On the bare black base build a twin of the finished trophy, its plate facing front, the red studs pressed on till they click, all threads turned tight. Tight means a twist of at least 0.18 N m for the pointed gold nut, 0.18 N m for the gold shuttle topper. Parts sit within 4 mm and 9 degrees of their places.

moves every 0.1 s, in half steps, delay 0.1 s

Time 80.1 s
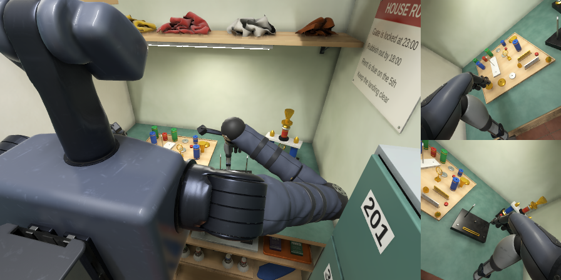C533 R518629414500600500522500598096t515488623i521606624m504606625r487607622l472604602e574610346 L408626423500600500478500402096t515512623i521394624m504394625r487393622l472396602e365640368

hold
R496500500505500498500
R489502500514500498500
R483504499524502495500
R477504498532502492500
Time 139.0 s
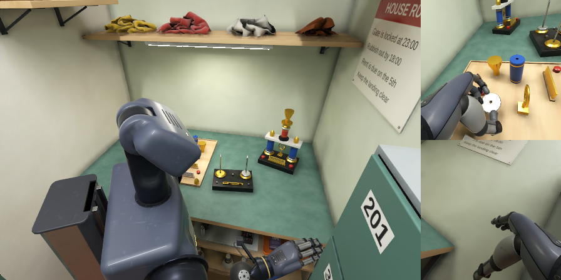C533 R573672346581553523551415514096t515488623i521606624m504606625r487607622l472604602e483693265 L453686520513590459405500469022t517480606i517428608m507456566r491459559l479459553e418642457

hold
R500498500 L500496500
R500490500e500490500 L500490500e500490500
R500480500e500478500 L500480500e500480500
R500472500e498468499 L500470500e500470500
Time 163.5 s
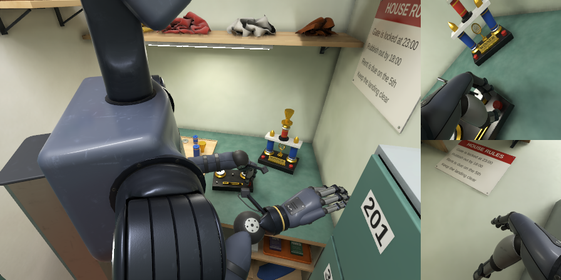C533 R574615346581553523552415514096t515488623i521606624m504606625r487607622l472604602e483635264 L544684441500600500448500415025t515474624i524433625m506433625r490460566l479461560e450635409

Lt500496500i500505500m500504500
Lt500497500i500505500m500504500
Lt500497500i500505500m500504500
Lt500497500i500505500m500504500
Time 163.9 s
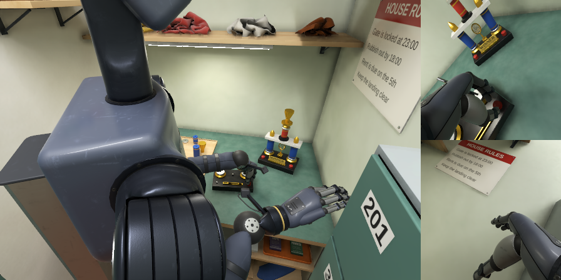C533 R573615346581553523551415514096t515488623i521606624m504606625r487607622l472604602e483635264 L544684441500600500447500415014t515469624i524440625m506439625r490460566l479461560e450635409

Lt500497500i500505500m500504500
Lt500497500i500505500m500504500
Lt500496500i500505500m500504500
Lt500496500i500505500m500504500
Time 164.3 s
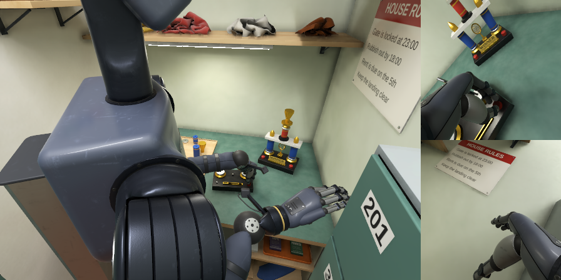C533 R574615346581553523551415514096t515488623i521606624m504606625r487607622l472604602e483635264 L544684441500600500447500415005t515465624i524446626m506444625r490460566l479461560e450635409

Lt500496500m500505500
Lt500496500
L500504500t500496500
L500510500m499500500
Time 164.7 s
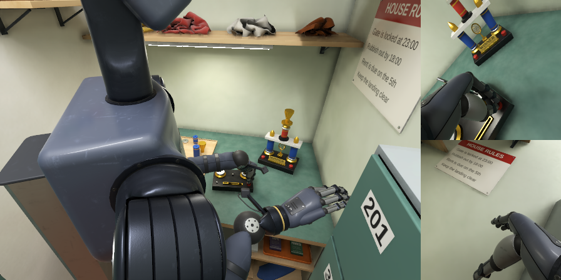C533 R574615346581553523551415514096t515488623i521606624m504606625r487607622l472604602e483635264 L544684441500600500447500415000t515460624i524449626m506449625r490460566l479461560e450635409

L500514500t500493497i499504498m500504498r500500499l500500499
L498520499t502483493i497509496m499508496r500500497l500500498
L498524499t503478490i496512495m499510495l500500497
L498528499t502483494i498508497m500506498r500500497
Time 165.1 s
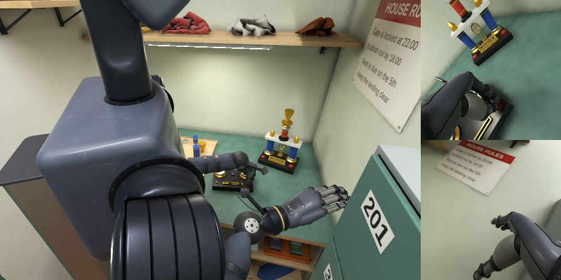C533 R573615346581553523551415514096t515488623i521606624m504606625r487607622l472604602e483635264 L544685441501600500447501415000t514459624i523451625m505452623r490460564l479461558e451635408

L497530501t502490496i499506498m501502499r500500497l501500497
Lt502494499i500503499m501500501r500499498l500499498
Ll500499499
L499530502r500499501l500499501
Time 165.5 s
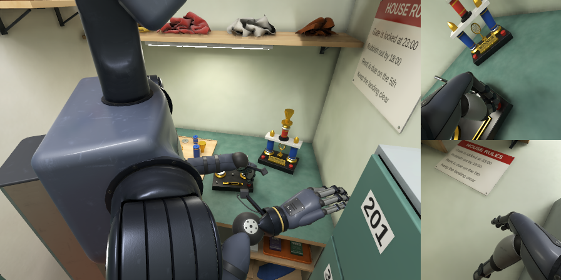C533 R573615345581553523551415514096t515488623i521606624m504606625r487607622l472604602e483635264 L544685441501600501447501415000t514459624i524452625m506453623r490459561l479460555e451635408

Lt501494498
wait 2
L497520501t501496499i499501500m500498501
L497508501t501503500i501494501m500490502r500500502l500500501
L497496501t501512500i501487500m501484502l500500502
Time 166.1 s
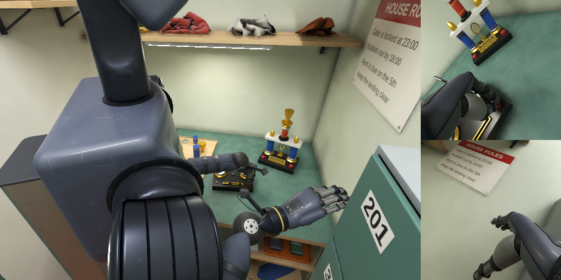C533 R573615346581553523551415514096t515488623i521606624m504606625r487607622l472604602e483635264 L544685441500600500447500415000t515459624i524450625m506451623r490459562l479460556e451635408

L497482501t500516501i501483501m500481502
L497462501i500485499m500485501r499500502l500500502
L498444499m500493500e501496513
L500424500m500498500l500501501e505496518
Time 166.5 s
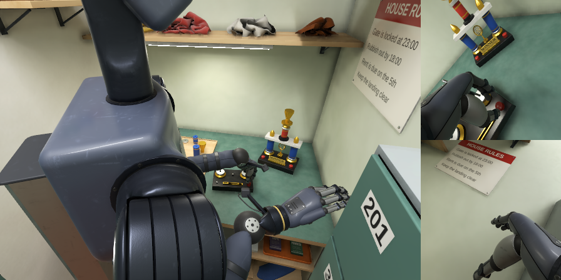C533 R573615346581553523551415514096t515488623i521606624m504606625r487607622l472604602e483635265 L544678441500600500448500415027t515474625i524433626m506431625r490459565l478460559e450635409

L501410503r500501501e510496517
L493404506e509494519
L478406510499502502500
L450424519499506502500
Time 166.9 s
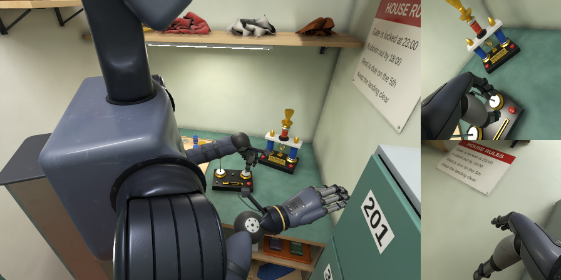C533 R574615346581553523552416514096t515488623i521606624m504606625r487607622l472604602e483635265 L542658442500600500447500415028t515475625i524432625m506431625r490460566l478461559e451634414

L427448531500506500500
L410474539500506500500
L407490542500508500500
L405498541500508500500
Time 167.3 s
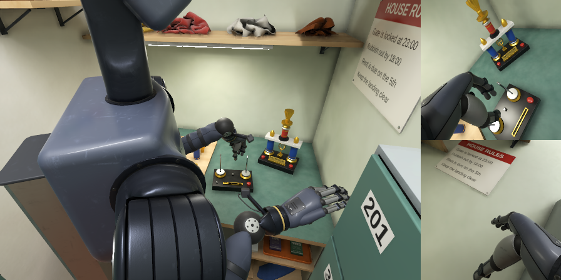C533 R573615346581553523551415514096t515488623i521606624m504606625r487607622l472604602e483635264 L524650450500600500443500418029t515475625i524432625m506431625r490460566l478461559e434629418

L405500541500508500500
L405498541499508502500
L405498541499506502500
L405500541500506500500
